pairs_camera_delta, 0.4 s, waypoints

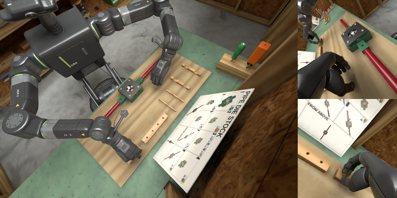R -62 240 659, 16 44 88, 75 52 -40, 8, tips 15 33 124, 24 55 125, 6 57 125, -9 40 61, -21 39 55. L 53 -120 805, 10 40 91, 65 -72 25, 36, tips 14 -21 124, 21 -72 126, 4 -72 125, -13 -73 122, -28 -75 109. Base. Camera 742, -10 -40 -91

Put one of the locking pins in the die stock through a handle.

R: position x=-2 y=-6 z=-12 grip=-8 thumb thumb_x=+1 thumb_y=+13 thumb_z=-4 index index_x=-1 index_y=-5 index_z=-2 middle middle_x=+0 middle_y=-7 middle_z=-3 ring ring_x=+0 ring_y=+0 ring_z=-3 little little_x=+0 little_y=+1 little_z=-3 | L: position x=+1 y=+5 z=+11 grip=+1 thumb thumb_x=+0 thumb_y=+0 thumb_z=+0 index index_x=+0 index_y=+1 index_z=+0 middle middle_x=+0 middle_y=+1 middle_z=+0 ring ring_x=+0 ring_y=+0 ring_z=+0 little little_x=+0 little_y=+0 little_z=+0 | base forward=+0 left=+0 turn_left=+0.0
